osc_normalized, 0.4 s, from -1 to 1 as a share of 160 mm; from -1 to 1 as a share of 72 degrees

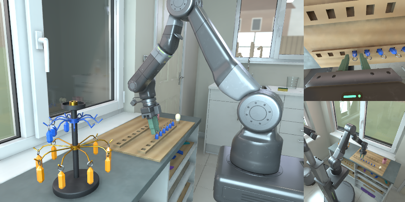R 460 -166 57, -26 1 -97, -6 -100 0, 32. Base. Camera 153 710 381, 34 -92 -19, -93 -36 3

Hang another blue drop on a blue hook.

[-0.031, -0.001, -0.110, 0.004, -0.004, 0.000, 0.99, 0.000, 0.000, 0.000]
